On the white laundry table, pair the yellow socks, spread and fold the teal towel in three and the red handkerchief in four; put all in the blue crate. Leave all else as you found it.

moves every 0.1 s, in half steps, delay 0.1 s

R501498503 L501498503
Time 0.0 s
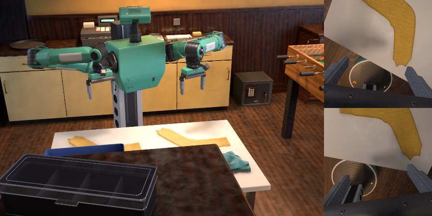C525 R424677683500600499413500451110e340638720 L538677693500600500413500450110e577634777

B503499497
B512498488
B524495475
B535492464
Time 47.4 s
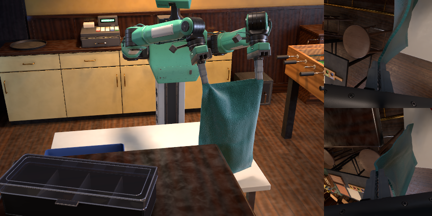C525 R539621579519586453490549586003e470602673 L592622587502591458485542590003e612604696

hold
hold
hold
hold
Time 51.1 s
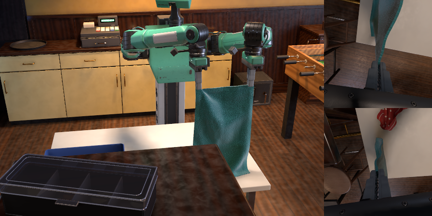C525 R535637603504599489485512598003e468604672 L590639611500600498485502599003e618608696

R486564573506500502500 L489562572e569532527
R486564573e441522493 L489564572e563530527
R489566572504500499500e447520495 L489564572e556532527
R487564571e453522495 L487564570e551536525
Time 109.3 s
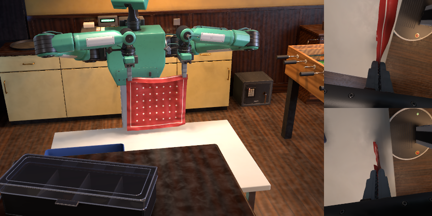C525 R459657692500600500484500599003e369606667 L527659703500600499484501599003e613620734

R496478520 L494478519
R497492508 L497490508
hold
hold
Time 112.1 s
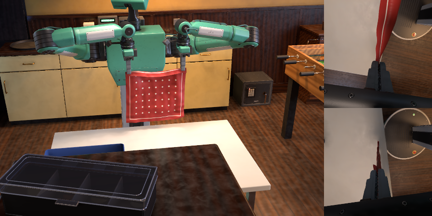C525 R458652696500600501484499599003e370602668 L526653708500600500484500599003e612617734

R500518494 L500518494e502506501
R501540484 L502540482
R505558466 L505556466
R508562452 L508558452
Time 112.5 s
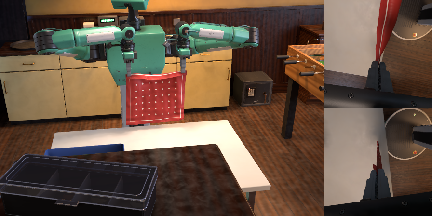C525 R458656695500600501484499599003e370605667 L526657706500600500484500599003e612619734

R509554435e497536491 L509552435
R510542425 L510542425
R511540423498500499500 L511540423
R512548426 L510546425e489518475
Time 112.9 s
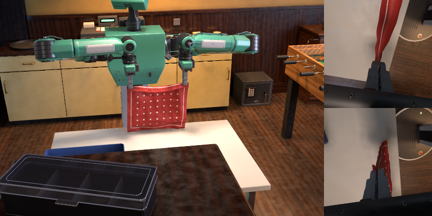C525 R461669679500600501484499599003e369615664 L529670691500600501484499599003e611627729

R511556430 L509556427
R510562432 L510562432
R509566434 L509564434
R509564435 L508564433
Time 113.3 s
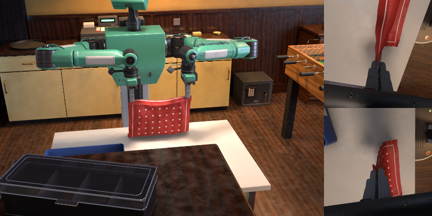C525 R463680666500600501484499599003e370621662 L531681677500600501484499599003e610631725

R509564435 L509564434
R509566434 L509564434
R509566434e522536490 L509564434
R511566434e524532491 L508566433
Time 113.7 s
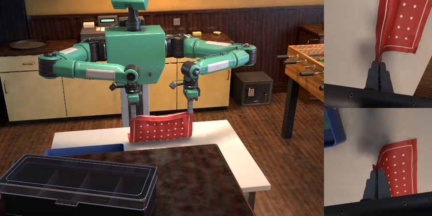C525 R465694651499600501484499599003e373630660 L534695663500600500484500599003e607638719

R511564436 L508564433
R509564435 L508564433e473524466
R509566434 L509564434
R509566434 L509564434
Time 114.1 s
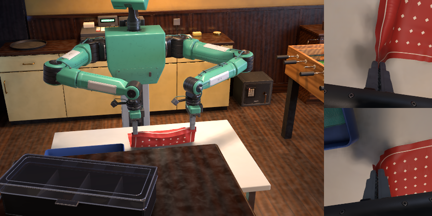C525 R468708637499600501484499599003e378637658 L536709648500600500484500599003e602643713

R511564434 L509564434499500502500
R509562435 L508562433
R509554440 L508554439
R508546446 L505546447
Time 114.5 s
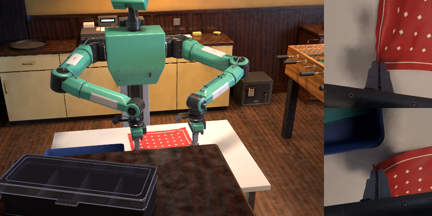C525 R470724621499600501484499599003e388648657 L538725632500600501484499599003e593652704

R506536456 L505536453
R506528464498500499510 L504528463498500499510e467512472
R503516478 L503514478e477504480
R501504490498500499500 L501502490e485502487
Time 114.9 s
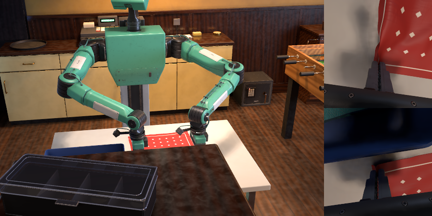C525 R471731613499600501484499599013e393652657 L540732624500600501484499599011e588655700

L499496497e492504493
R500496500498500499513 L498496499500500500513
R500498494 L499496496
R501496490500500500510 L501496490500500500510
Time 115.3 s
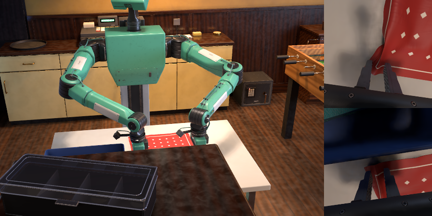C525 R471732611500600500484500599026e394652657 L540733622500600500484500599025e587655699

R501488490 L502488488
R501474492 L501474492
R498448499 L497446501
R496428518 L494428517
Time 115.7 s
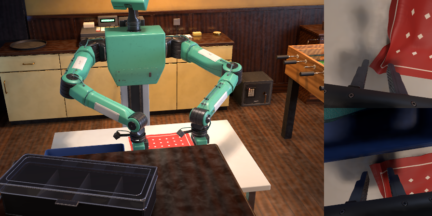C525 R472730608499600500484500599036e395652657 L540731620500600500484499599035e586654698

R491438554 L491440552
R486462588500500500503 L486462586500500500503e544480538
R482482606 L482482606e548486545
R483488608500500500503 L481488608e542490544
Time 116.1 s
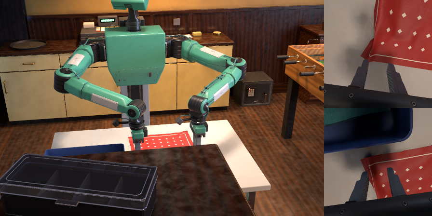C525 R471718618500600500484500599037e387645657 L539719629500600500484500599038e593648703

R481494608 L482494606
R484500600e468494506 L482500597
R487516570e484502503 L486516569
R493530540 L491532539
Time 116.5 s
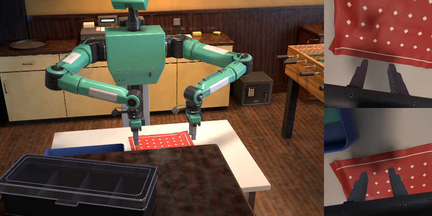C525 R467717640500600499484501599040e378642658 L535718650500600500484500599038e602647713

R497526516 L497528516
R499508504503502499500
hold
R499498504500500500500
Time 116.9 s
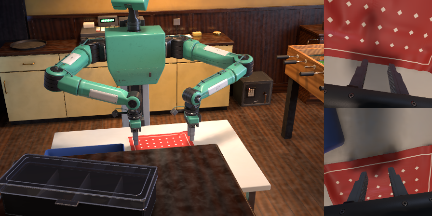C525 R467721644500600500485500599040e377644659 L534722655500600500484500599038e603649715

R499502502 L497502503
R495524496500498500500 L496522499500498500500
R489546488 L494544494
R490552486500498500500 L494552494500498500500
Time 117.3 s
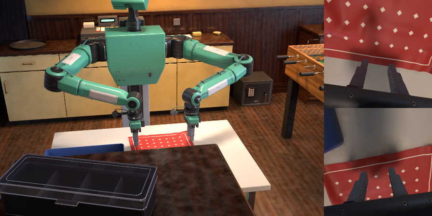C525 R467723644500600500484500599040e377645659 L534724655500600500484500599038e603650715

R493544489 L497544495
R496534494 L499534497498498499500
R496522499 L498522499
R497512501 L497514501
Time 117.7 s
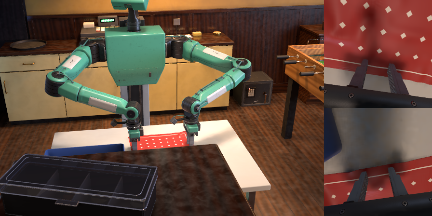C525 R465733641500600500483500599040e378650659 L534734654500600500483500598038e601655713

hold
R497508501 L499508502
R497506501502498501490 L499506502500500500490
L499504502500500500490
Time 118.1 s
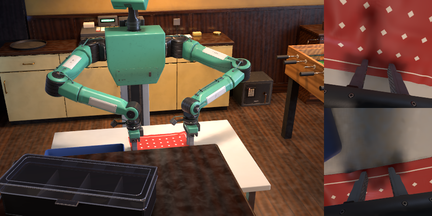C525 R465733641500600499483501599040e378651659 L533734653500600500482500598038e600655713

R499504502502500501490 L501504503500500500490
R501504503502502501490 L503502503500500500490
R501504503500500500490 L503502503500500500490
R501502504500500500490 L503502503500500500491
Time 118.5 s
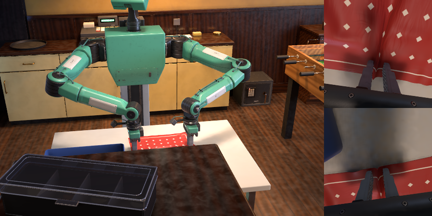C525 R465733641499600500483500599020e378651659 L534734653500600500483500598019e600655713

R503502505500500500493 L503502503500500500492
R503504505502500501495 L504504501500500500495
L503504503
R501502503 L503502503
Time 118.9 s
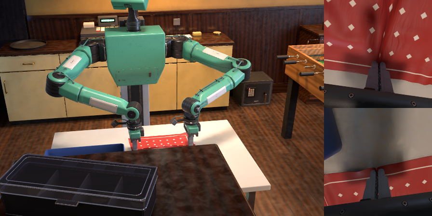C525 R466733641499600500483500598003e379651659 L534734653500600500483500598002e601655713

R501504503501500498500
hold
hold
hold
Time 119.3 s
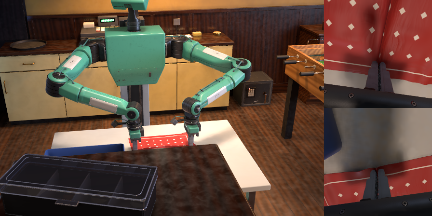C525 R466733641500600500483500599003e379651659 L534734654500600500483500598002e601655713

R499484502500500500497 L501484503
R499464502 L500464500
R500438500 L498436499
R500420500500500500507 L497420501
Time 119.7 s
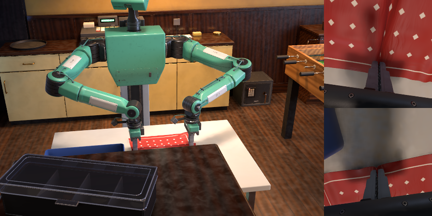C525 R466730641500600500483500598002e378649659 L535731653500600500483500598002e601654714

R499404497 L499406497e504458499
R498398493 L501398492e501456496
R499402483 L500400481e495458490
R501410473 L497408472e487462481
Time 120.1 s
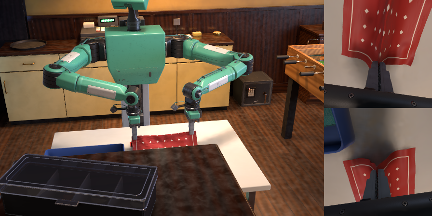C525 R466711640500600500483500599003e376639659 L535712652500600500483500598002e603646714

R499420464500502500500 L496422461500502500500e483466475
R498432461500504500500 L498432455
R497446463 L499446458500502500500
R499466472 L500464468500502500500
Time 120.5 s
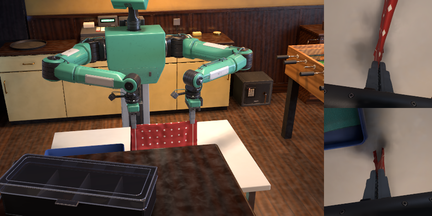C525 R466693632500600500484500599003e377630659 L534694643500600500484500599002e599637709

R499480483 L499480483
L499492496
hold
hold
